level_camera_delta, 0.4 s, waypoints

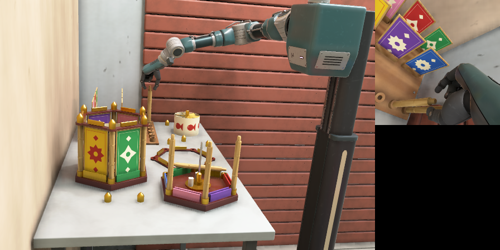R -151 331 1722, -2 96 26, -100 -1 -4, 17, tips 15 25 124, 15 70 125, 6 44 74, -10 41 66, -22 39 60. Base. Camera 514, 2 28 96, 100 -7 0

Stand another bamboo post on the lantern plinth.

R500524500500500500490t500507500i500493500m500500500r500500500l500500500 B500500500
